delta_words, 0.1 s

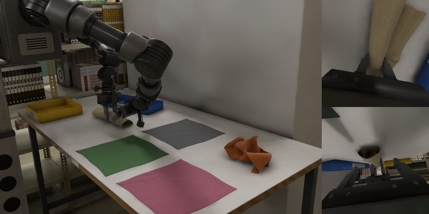R -186 454 1380, -50 55 67, -77 8 -63, 101. L -266 491 1488, 0 100 0, 74 0 67, 35. Base. Camera 514, -1 29 96, 100 4 0

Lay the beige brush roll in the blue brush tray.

R right 0 L up 3 tipaway 0 close 10
